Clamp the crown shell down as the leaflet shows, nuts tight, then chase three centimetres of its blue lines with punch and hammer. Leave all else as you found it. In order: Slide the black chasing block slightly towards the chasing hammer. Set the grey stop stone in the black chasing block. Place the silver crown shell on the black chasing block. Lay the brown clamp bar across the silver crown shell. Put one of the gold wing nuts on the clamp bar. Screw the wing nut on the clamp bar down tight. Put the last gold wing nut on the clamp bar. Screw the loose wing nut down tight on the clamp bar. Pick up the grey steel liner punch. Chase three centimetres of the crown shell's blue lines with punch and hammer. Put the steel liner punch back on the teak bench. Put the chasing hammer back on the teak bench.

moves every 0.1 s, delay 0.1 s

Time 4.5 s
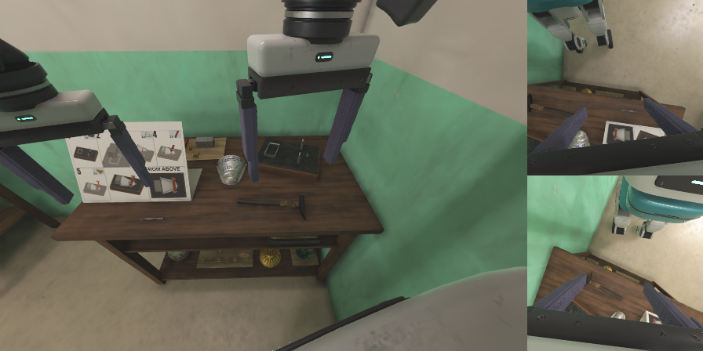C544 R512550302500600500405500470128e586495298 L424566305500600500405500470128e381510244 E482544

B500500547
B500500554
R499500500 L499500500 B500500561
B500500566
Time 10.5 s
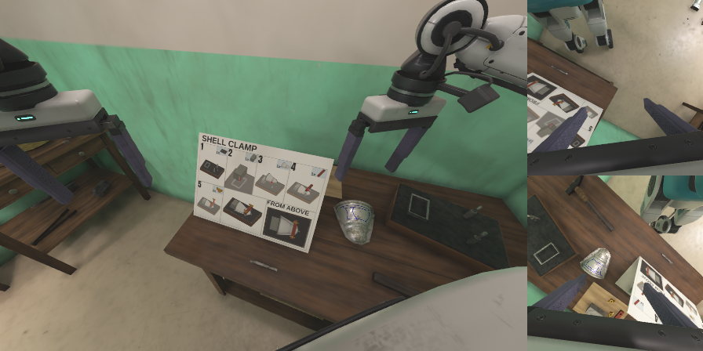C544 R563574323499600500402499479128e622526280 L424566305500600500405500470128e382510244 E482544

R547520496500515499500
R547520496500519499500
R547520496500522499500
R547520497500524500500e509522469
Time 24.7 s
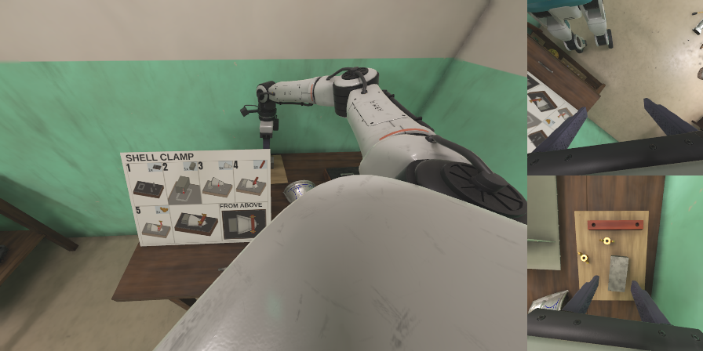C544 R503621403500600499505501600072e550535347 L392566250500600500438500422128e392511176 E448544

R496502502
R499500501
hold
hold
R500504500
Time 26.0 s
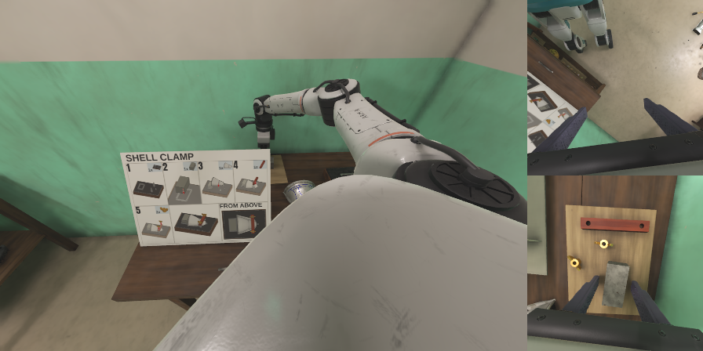C544 R501632404500600500502500600072e544540347 L392566250500600500438500422128e391511176 E448544

R500500500500500500460
R500500500500500500460
R500500500500500500460
hold
R500500500500500500460
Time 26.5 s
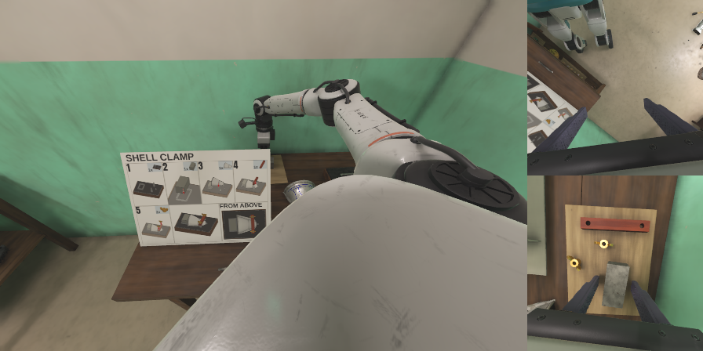C544 R501632404500600500502500600069e544540347 L392566250500600500438500422128e391511176 E448544

R500500500500500500460
R500500500500500500490
R500500500500500500490
R500500500500500500490
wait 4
R503491498500502500500
R507483497500504500500
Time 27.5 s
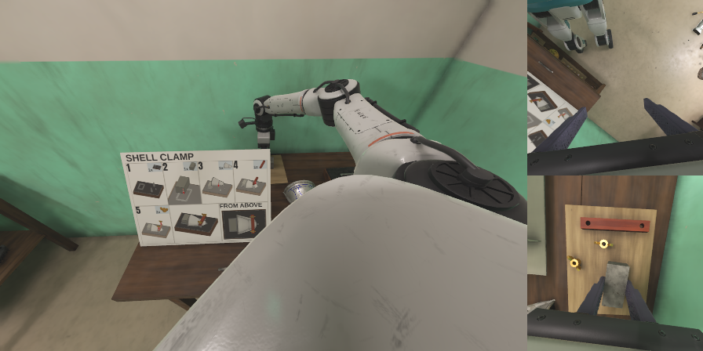C544 R501632404500600500502500600044e544540347 L392566250500600500438500422128e391511176 E448544

R515478494500507501500
R525477489500512500500e534485495
R535480485500517500500
R541484482499520500500
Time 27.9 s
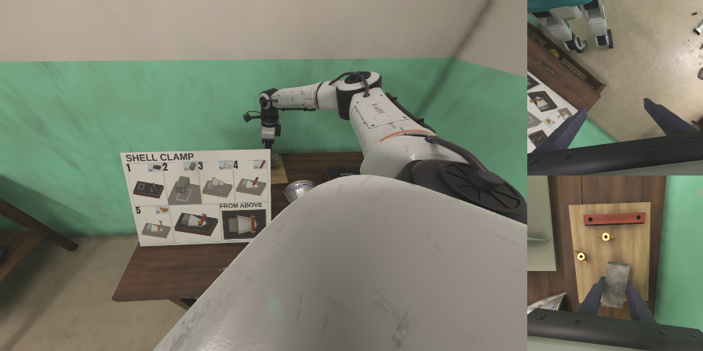C544 R508625401500600500513499599044e555536346 L392566250500600500438500422128e391511176 E448544

R544487480499521500500
R544487481499521500500
R545487481499522500500
R545487480500522500500
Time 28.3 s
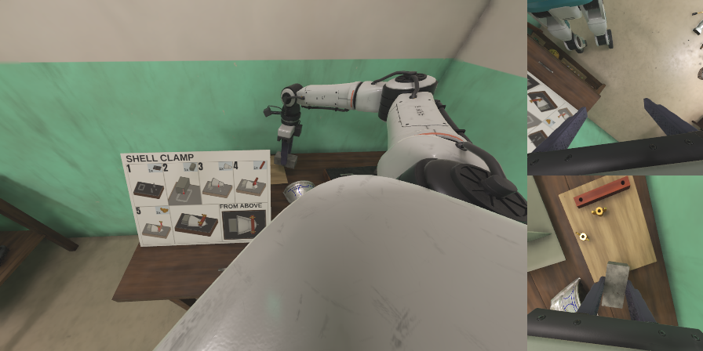C544 R526619393500600500544500590044e576536338 L392567250500600500438500422128e391511176 E448544

R545488480500521500500e539517470
R545490481499522500500e534520470
R545493481499522500500
R545496480499522500500
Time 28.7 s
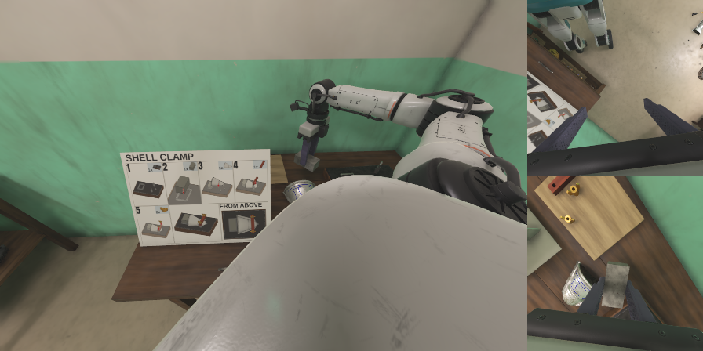C544 R546614384500600501571500570044e594542325 L392566250500600500438500422128e391511176 E448544

R546498480499522499500
R547499480499522499500
R546501480500522500500e519513466
R545502481500521500500e516513467
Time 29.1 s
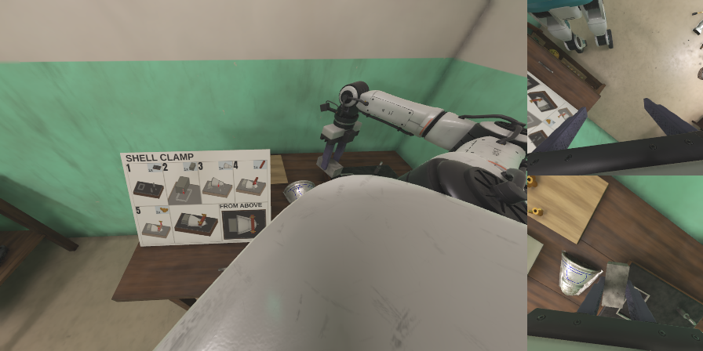C544 R567613375500600500591500542044e605548310 L392566250500600500438500422128e391511176 E448544

R539506483499519500500e512509472
R532509486500516499500e509506477
R521512491500510499500e505505485
R512512495500506500500
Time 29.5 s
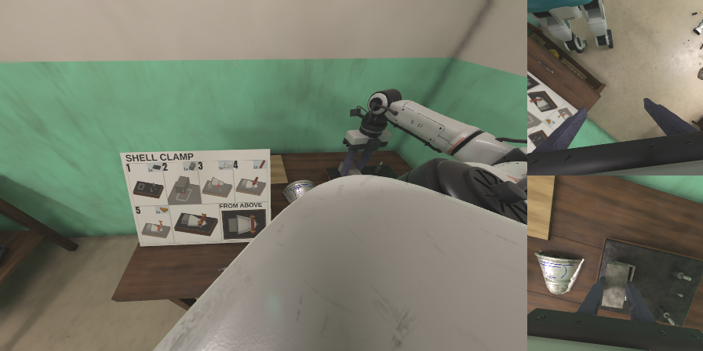C544 R584616367500600500599500513044e611553297 L392566250500600500438500422128e391510176 E448544

R506508497
hold
hold
hold
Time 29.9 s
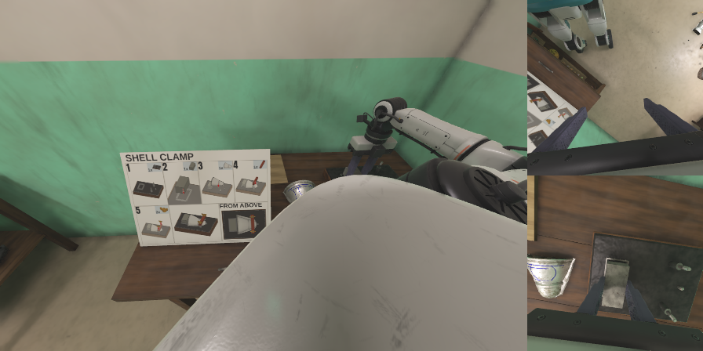C544 R588620366500600500600500508044e612554294 L392566250500600500438500422128e391510176 E448544

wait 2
R500500500
R500501500
R499502500
R499502500
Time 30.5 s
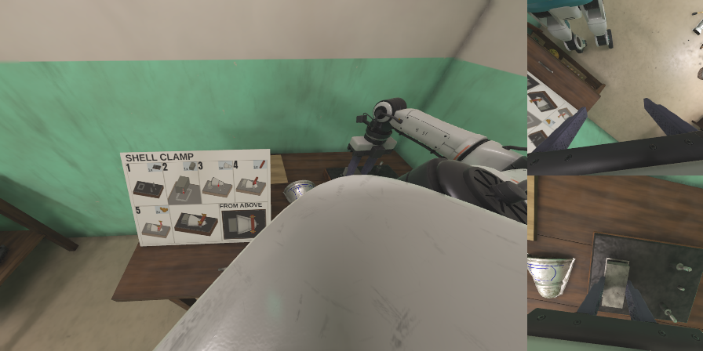C544 R588620366500600500600500508044e612554294 L392566250500600500438500422128e391510176 E448544

R500503500
R500503500
R500503500
R500502500
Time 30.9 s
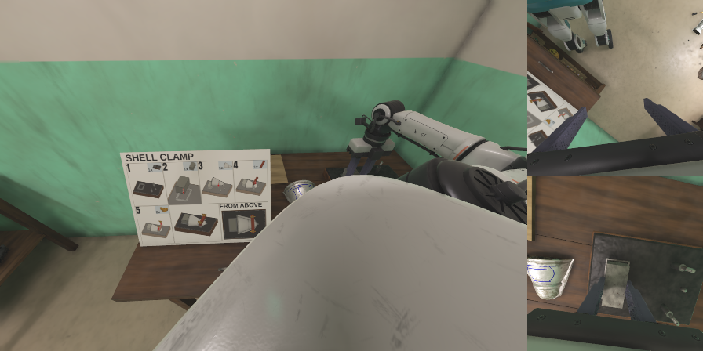C544 R587622366500600500600500508044e612554294 L392566250500600500438500422128e391510176 E448544

R500502500
R500501500
R500500500
hold
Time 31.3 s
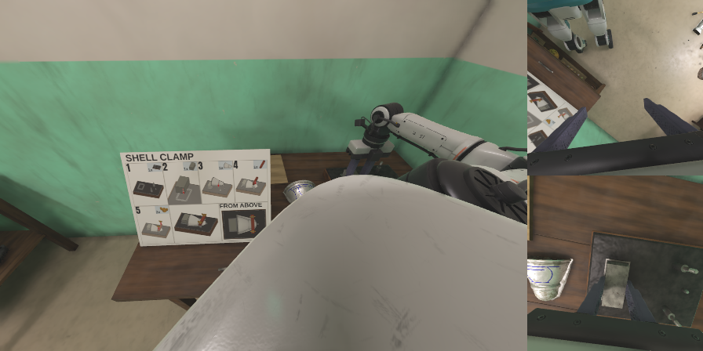C544 R588624366500600500600500508044e612554295 L392566250500600500438500422128e391511176 E448544

hold
R500501500500500500516
hold
hold
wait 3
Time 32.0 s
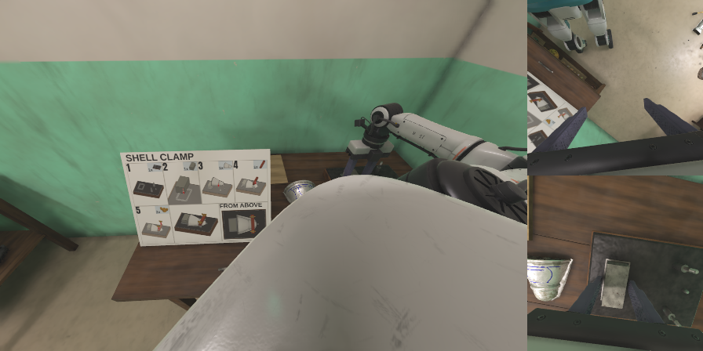C544 R588624366500600500600500508060e612554295 L392566250500600500438500422128e391511176 E448544

R499494500
R499484500
R495477499500501500500e500498501
R487475497500503500500e499499503
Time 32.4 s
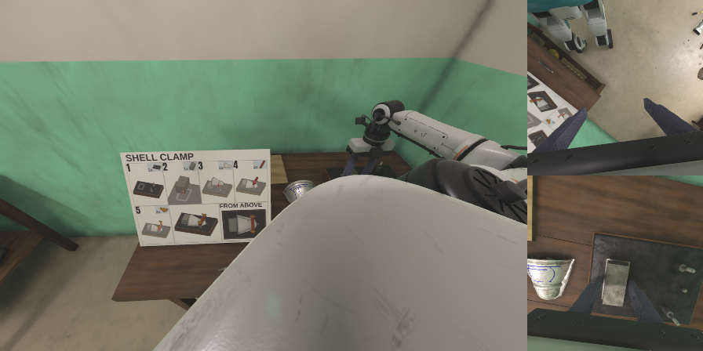C544 R587621366500600500600500508060e612553295 L392566250500600500438500422128e391511176 E448544

R476479496500506500540e497499508
R464487495499509500540e496498512
R455494494499511500540e493498518
R449499492500512500540e492498519
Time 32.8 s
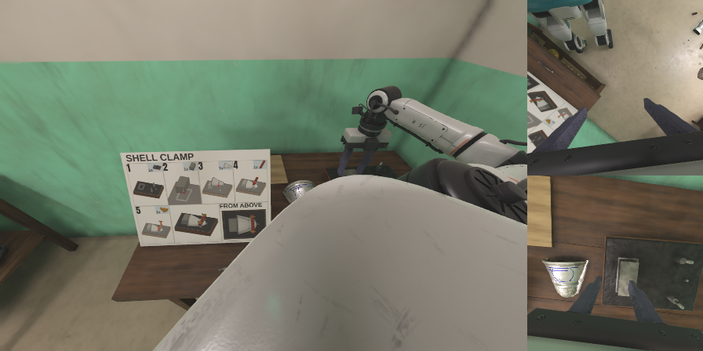C544 R577612365500600500600500499068e611553298 L392566250500600500438500422128e391511176 E448544

R447503492500512500539e490497522
R447507492500513500500e487495526
R450511493500512501500e486493526
R455514493500511501500e485492525
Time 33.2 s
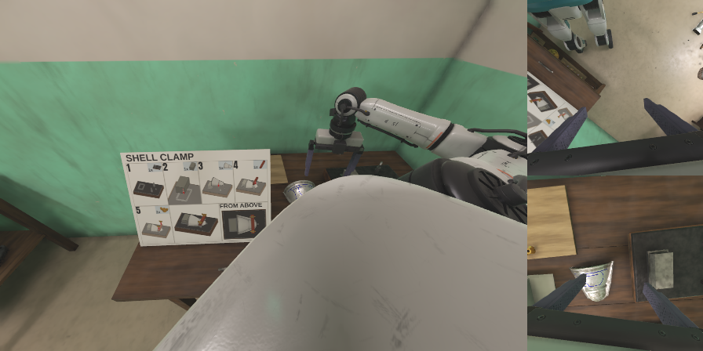C544 R554613361501600500598499480128e606551308 L392566250500600500438500422128e391511176 E448544

R464516494500509501500
R475516497500506501500
R486512498500503501500
R495505499
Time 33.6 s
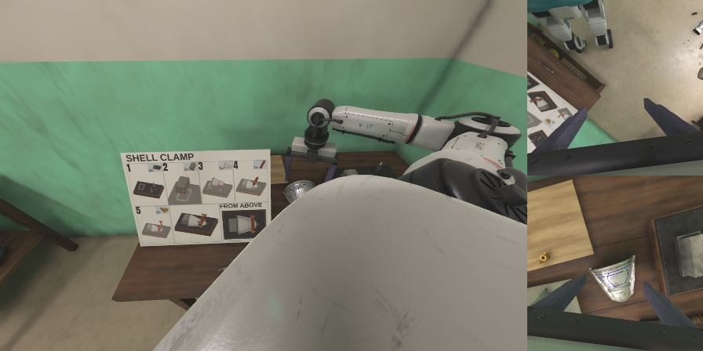C544 R538620359501600500595499467128e600547318 L392566250500600500438500422128e391511176 E448544

hold
hold
R499507501500501500500
R498514502
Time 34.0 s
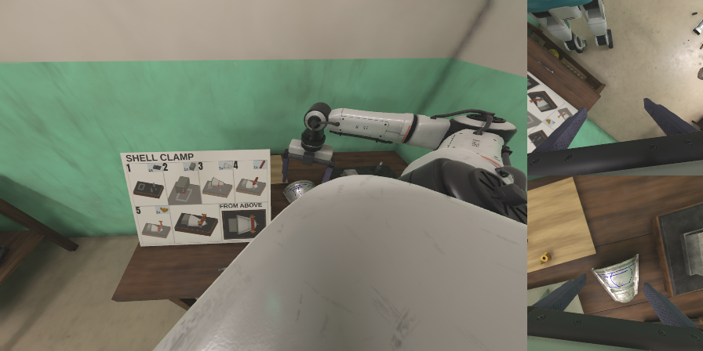C544 R536621359500600500594500467128e600547319 L392566250500600500438500422128e391511176 E448544

R499518502
R499521502
R499522501
R500520501e495491507
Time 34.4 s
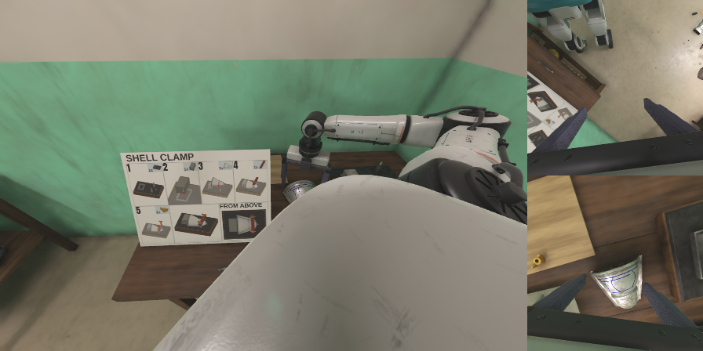C544 R536629359500600500594500466128e598545321 L392566250500600500438500422128e391511176 E448544

R500517501
R500514500
R500510500
R500507500
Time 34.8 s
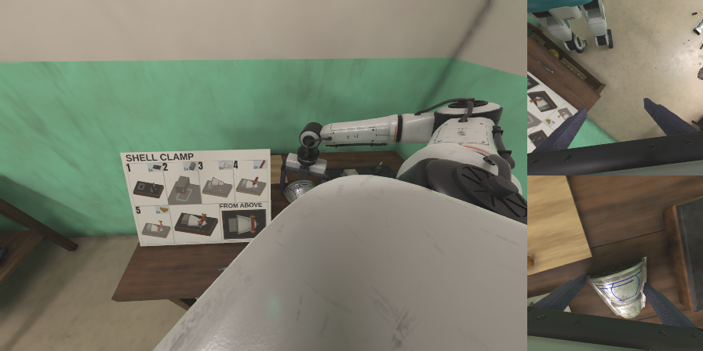C544 R536637360500600500594500466128e596542324 L392566250500600500438500422128e391511176 E448544

hold
R500504500499501500460
R500504500499500499460
R500503500499500499460
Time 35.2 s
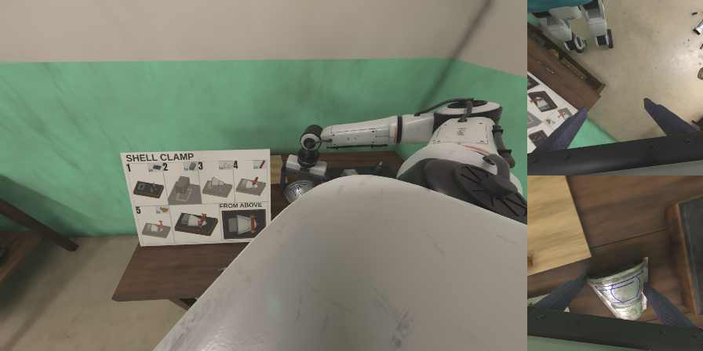C544 R536638360499600501594501465127e596542324 L392566250500600500438500422128e391511176 E448544

R501503499499500498460
R501503499499500498490
R501503499499500498490
R501503499499500498490
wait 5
R502499499
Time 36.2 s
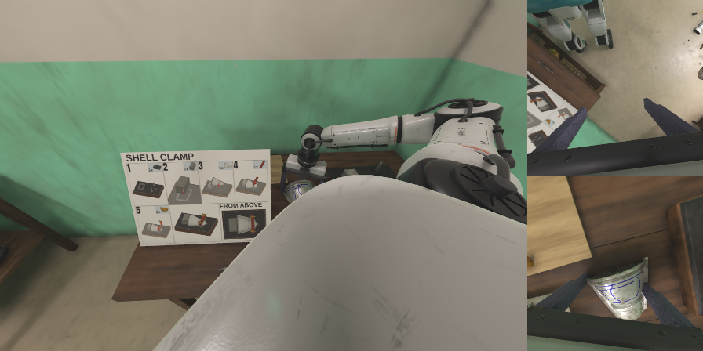C544 R535638360498600501594502465124e596542324 L392566250500600500438500422128e391511176 E448544

R502494499
R505486500499498499500
R507479501500494500500
R513474501500491500500
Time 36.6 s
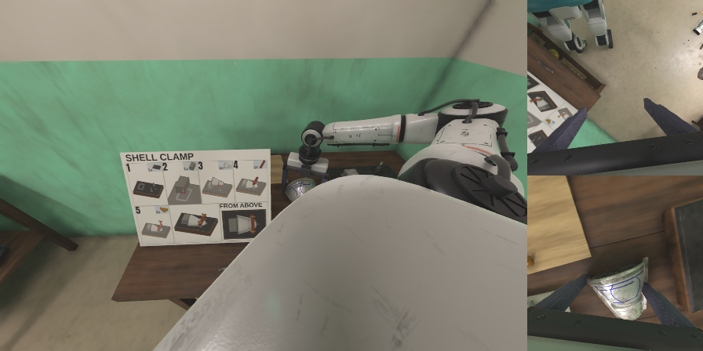C544 R537634360500600500595500468124e597543322 L392566250500600500438500422128e392510176 E448544

R518471502500488500500
R524469502500485500500
R529469501500482500500
R533471502500479500500
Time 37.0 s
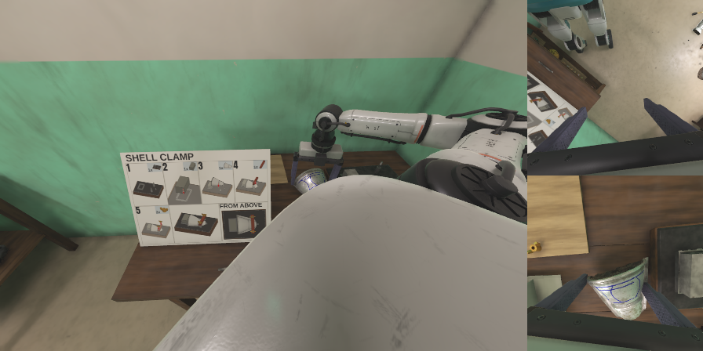C544 R546622360499600500599501488123e603544314 L392566250500600500438500422128e391510176 E448544

R535475503500477500490
R535483502499478500460
R521493501499486500460
R506499500500495499460
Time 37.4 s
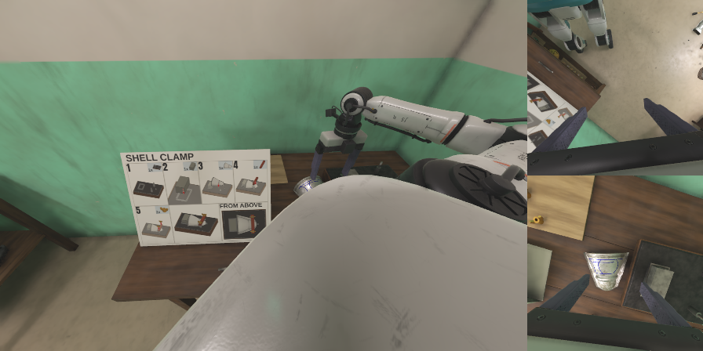C544 R561612361499600499598502520114e609545304 L392566250500600500438500422128e391511176 E448544

hold
R499500500500501500460
R500500500500501500460
R500500500500500500460
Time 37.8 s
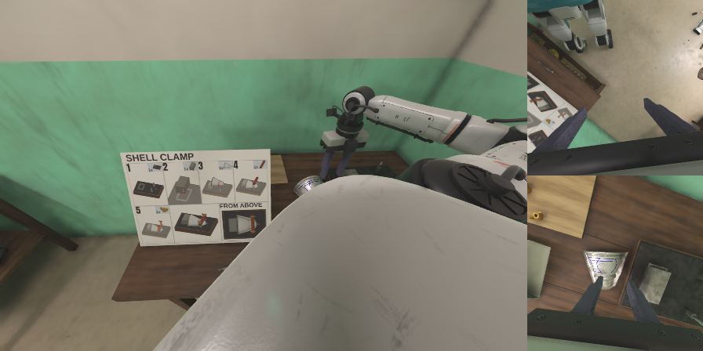C544 R561612361499600499598501522044e610545304 L392566250500600500438500422128e391511176 E448544

R500500500500500500466
hold
R500500500
R496501501500503500500
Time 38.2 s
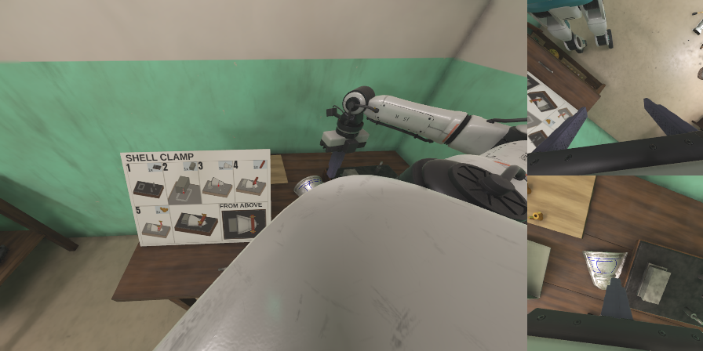C544 R561612361499600500598501522000e610545304 L392566250500600500438500422128e391511176 E448544

R487504503500509500500
R479508506500515500540
R475513508500519499540
R475517507500519499540
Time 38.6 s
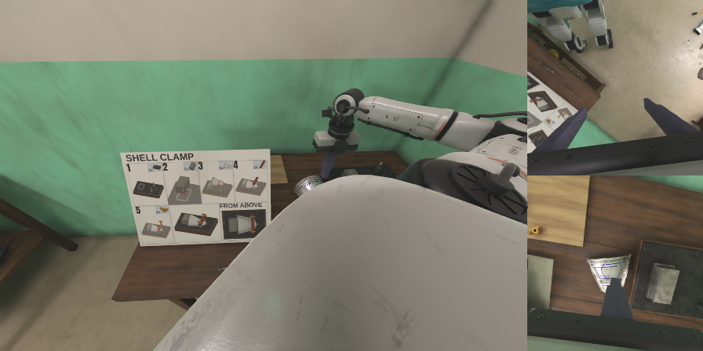C544 R554614363500600500600500505000e607544308 L392566250500600500438500422128e391511176 E448544

R480517505501515500540
R487514504501510501540
R495507502500504501540
R499502500500501500540
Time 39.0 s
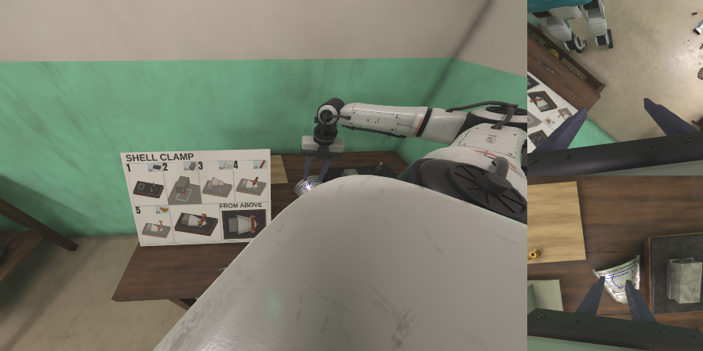C544 R547621365500600500599500485056e603542316 L392566250500600500438500422128e391511176 E448544

R500500500501500500540
R500499500500500500540
R500499500500500500522
R500500500
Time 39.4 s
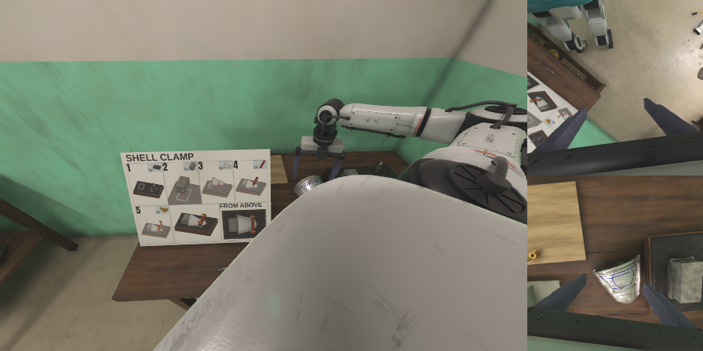C544 R547621365500600500599500484128e602542316 L392566250500600500438500422128e391511176 E448544

hold
hold
R500506500e500502500
R500513500e499503501
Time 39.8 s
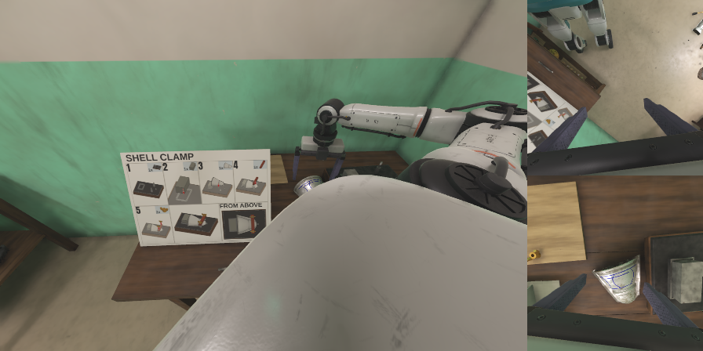C544 R547621365500600500599500485128e602542316 L392566250500600500438500422128e391511176 E448544

R500519500
R500522499
R500522499
R500520500
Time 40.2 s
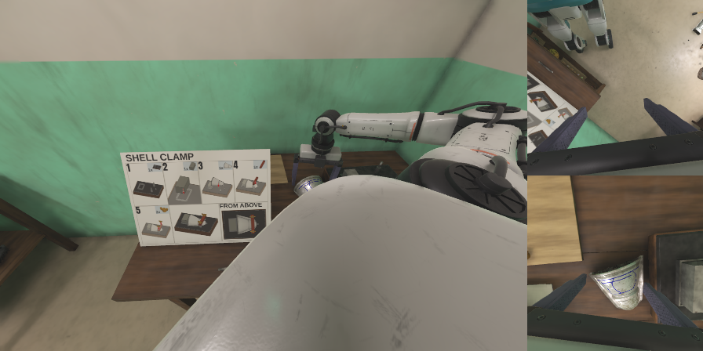C544 R547630365500600500599500485128e602542317 L392566250500600500438500422128e391510176 E448544

R500517500
R500514500
R500510500
R500507500
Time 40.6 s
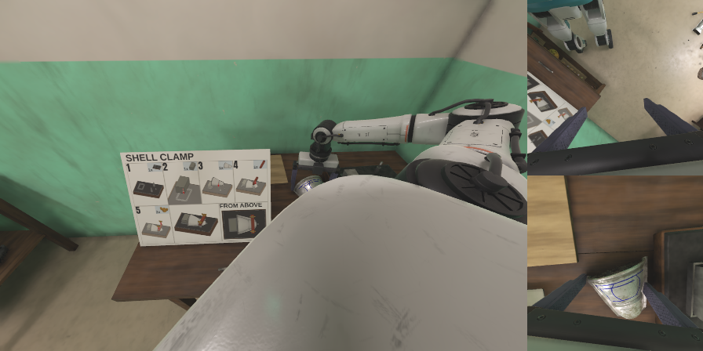C544 R547637365500600500599500485128e600541319 L392566250500600500438500422128e391510176 E448544

hold
R500504500500500499460
R500504500499500499460
R500504500499500499460
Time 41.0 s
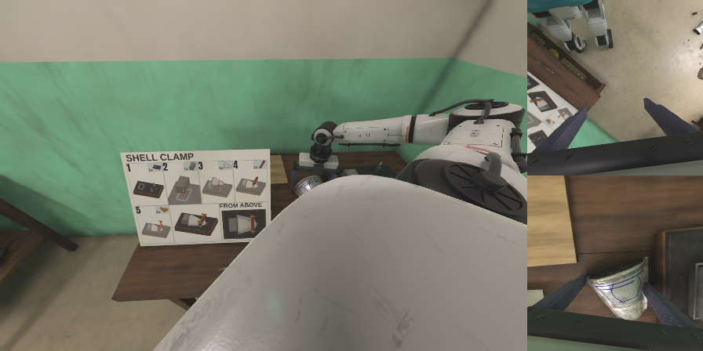C544 R547638365499600501599501485127e600541319 L392566250500600500438500422128e391511176 E448544

hold
R501504500500500498490
R501504500500500498490
R501504500499500498490
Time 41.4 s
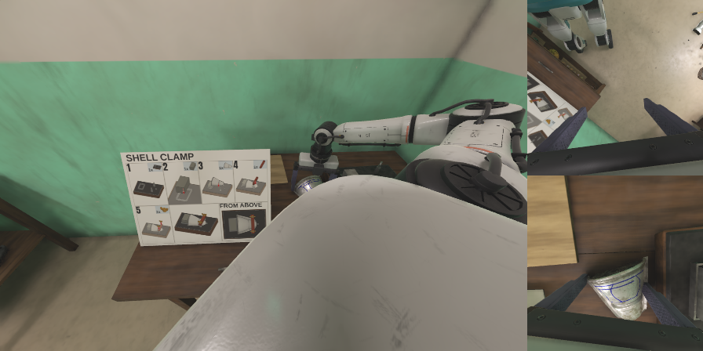C544 R547638365498600501599502485124e600541319 L392566250500600500438500422128e391511176 E448544

hold
hold
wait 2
R501500500
R501496500
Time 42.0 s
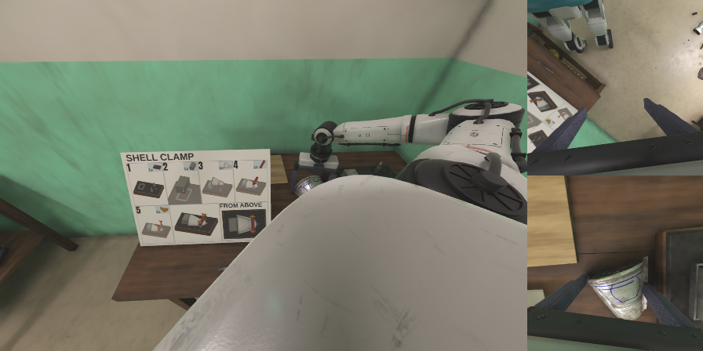C544 R547638365498600500599502485124e600541319 L392566250500600500438500422128e391511176 E448544

R501490500
R499485500e503503496
R499481500
R500478500
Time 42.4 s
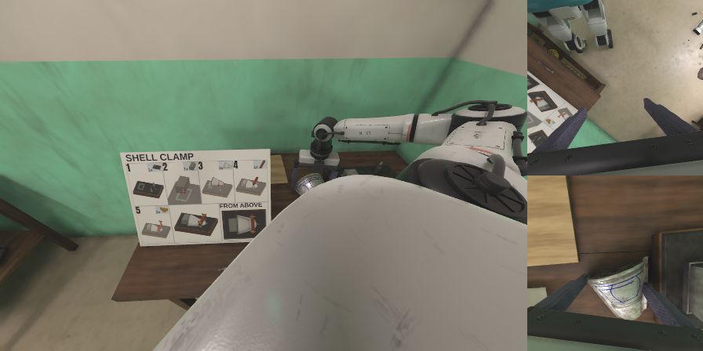C544 R547634365500600500599500485124e600542318 L392566250500600500438500422128e391511176 E448544

R500477500
R499478500
R499481500
R500485499
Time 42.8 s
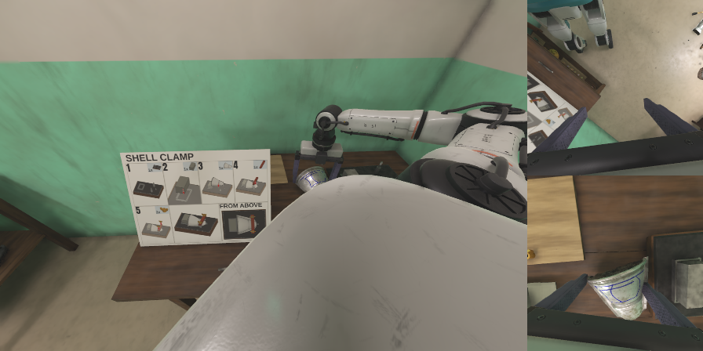C544 R547624365500600500599500485124e602542316 L392566250500600500438500422128e391511176 E448544

R500488499
R500490500
hold
R500497500
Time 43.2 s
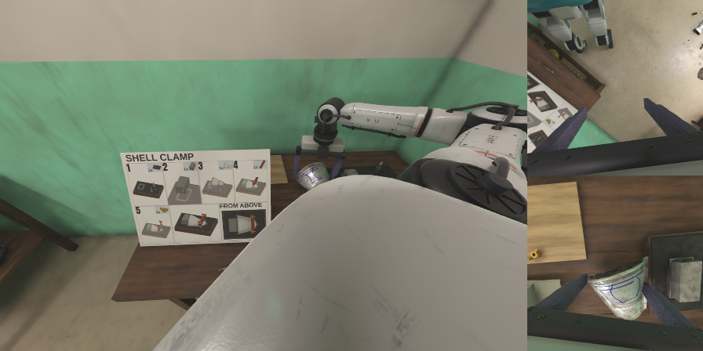C544 R547620365500600500599500485124e603542315 L392566250500600500438500422128e391511176 E448544

hold
hold
R505493500500496500500
R511488500500492500500e506506491
R516486499500489500500e508506488
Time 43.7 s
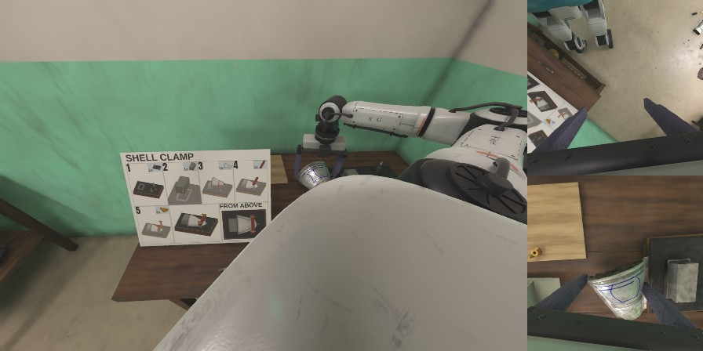C544 R549618365500600500599500489124e603542315 L392566250500600500438500422128e392511176 E448544

R520485499500487500500
R525484499500484499500
R529484500500481499500
R532487499499478500500
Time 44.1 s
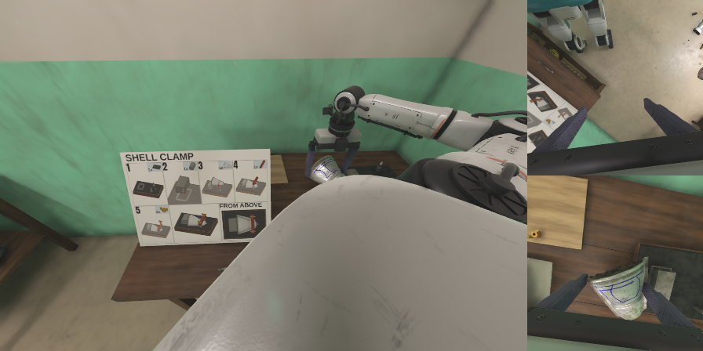C544 R558612365500600500599500512124e607544308 L392566250500600500438500422128e391510176 E448544

R534490499499477500500e509503482
R535492500500477500500e507504484
R534493500500477500500e507501484
R534494499500477499500e506499486
